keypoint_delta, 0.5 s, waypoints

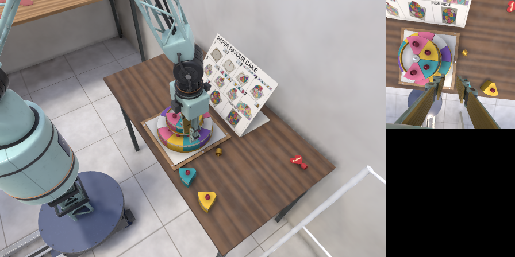R -10 793 568, 0 100 2, 53 1 -85, 38. Base. Camera 971, 0 80 60, 100 0 0

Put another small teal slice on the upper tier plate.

R491575395500501495498499493 B500500500
